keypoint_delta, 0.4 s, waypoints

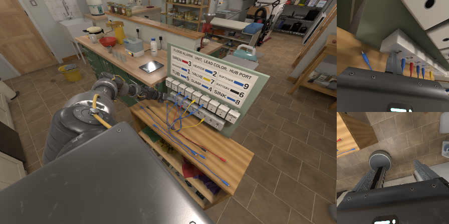R 510 303 -136, 0 100 0, 67 0 -74, 110. L 23 651 739, 76 56 33, 62 -50 -60, 0. Base. Head 48 47. Camera 746, 0 73 68, 100 0 0

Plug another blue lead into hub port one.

R501500501 L495500495500500501500500501 B500500500 E499500
